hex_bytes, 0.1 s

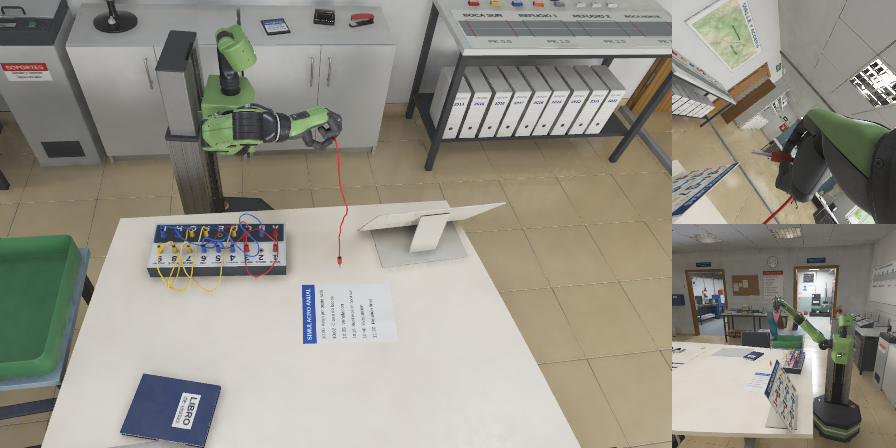R 62 757 878, 69 72 4, 63 -63 45, 2, tips 15 34 107, 19 56 108, 6 46 62, -10 43 56. Base. Camera 1358, 6 77 63, 100 -8 0

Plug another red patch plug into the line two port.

800800800800800800FF8800800800800800800800800800800800800800800800
